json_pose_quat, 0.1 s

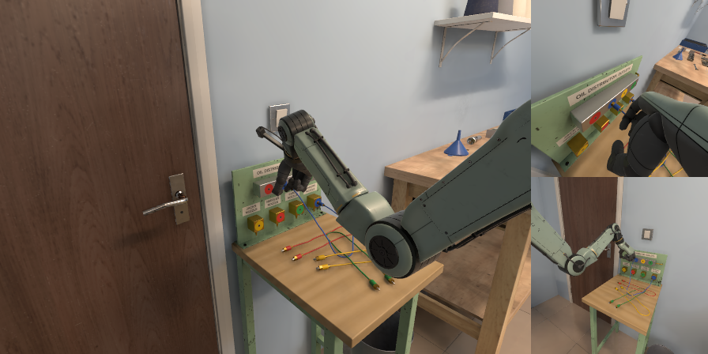R 598 427 190, 2 38 -92, 91 -39 -14, 12, tips 22 35 129, 24 79 130, 8 53 88, -13 49 78. Base. Camera -248 296 546, 92 20 -33, 20 -98 -4
{"arm": {"position": [0.598, 0.427, 0.190], "rotation": [0.159, -0.827, -0.528, -0.112], "gripper": 0.012, "thumb": [0.022, 0.035, 0.129], "index": [0.024, 0.079, 0.130], "middle": [0.008, 0.053, 0.088], "ring": [-0.013, 0.049, 0.078]}, "base": [0.000, 0.000, 0.000]}

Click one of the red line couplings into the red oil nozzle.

{"arm": {"position": [0.573, 0.428, 0.149], "rotation": [0.171, -0.752, -0.629, -0.100], "thumb": [0.023, 0.034, 0.129], "middle": [0.008, 0.053, 0.089], "ring": [-0.013, 0.048, 0.080]}}
